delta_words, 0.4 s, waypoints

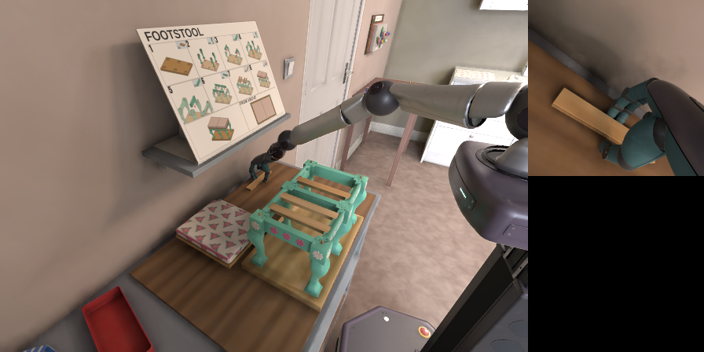R -9 633 940, 0 100 0, -84 0 54, 31, tips 15 24 124, 24 70 125, 6 71 125, -10 40 66, -21 39 60. Base. Camera 659, 1 55 84, 100 -1 0

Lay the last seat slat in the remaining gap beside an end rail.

R left 1 down 1 near 1 close 6t500506499i500497499m500498499l500500499
